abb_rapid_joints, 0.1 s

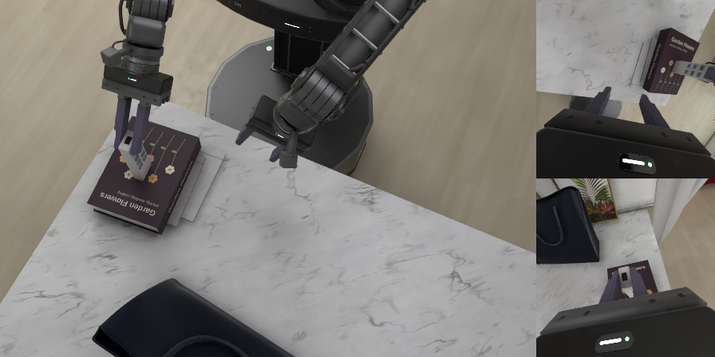R joints -62 34 -52 113 -14 5 25, 636 -72 189, 71 7 -70, 9 -100 0, 22. L joints 20 24 25 98 -10 58 13, 527 142 164, 3 -37 -93, 8 -92 37, 62. Torso joints 575. Camera 951 358 1122, -36 -16 -92, -42 91 0
T_ROB_R: MoveAbsJ [-62.3,34.2,-52.1,113.2,-13.9,4.9,25.0], vmax, fine, tool0;
T_ROB_R: g_MoveTo 21.7;
T_ROB_L: MoveAbsJ [19.5,24.1,25.1,98.3,-9.8,58.0,13.3], vmax, fine, tool0;
T_ROB_L: g_MoveTo 61.8;
Set_torso [575.0];

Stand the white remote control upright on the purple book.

T_ROB_R: MoveAbsJ [-62.0,34.5,-51.9,113.3,-13.9,4.7,24.9], vmax, fine, tool0;
T_ROB_R: g_MoveTo 11.7;
T_ROB_L: MoveAbsJ [19.6,24.1,25.1,98.3,-9.8,58.1,13.3], vmax, fine, tool0;
T_ROB_L: g_MoveTo 61.4;
